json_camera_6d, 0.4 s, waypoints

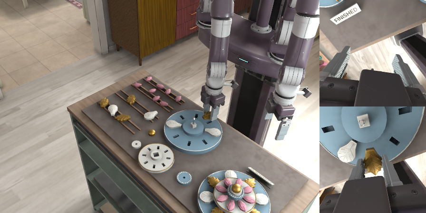R 207 29 1308, -1 74 67, -48 -59 65, 40. L 404 69 1126, 0 75 66, -12 -66 74, 94. Base. Camera 1834, 0 -75 -66
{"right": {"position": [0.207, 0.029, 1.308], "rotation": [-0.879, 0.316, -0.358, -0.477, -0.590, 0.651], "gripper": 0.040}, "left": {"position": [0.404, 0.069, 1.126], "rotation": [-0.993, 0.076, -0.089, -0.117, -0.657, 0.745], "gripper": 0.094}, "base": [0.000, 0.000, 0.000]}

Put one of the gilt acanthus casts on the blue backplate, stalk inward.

{"right": {"position": [0.209, 0.036, 1.314], "rotation": [-0.868, 0.331, -0.369, -0.496, -0.581, 0.645], "gripper": 0.035}, "left": {"position": [0.404, 0.069, 1.126], "rotation": [-0.993, 0.076, -0.089, -0.117, -0.656, 0.746], "gripper": 0.094}, "base": [0.000, 0.000, 0.000]}
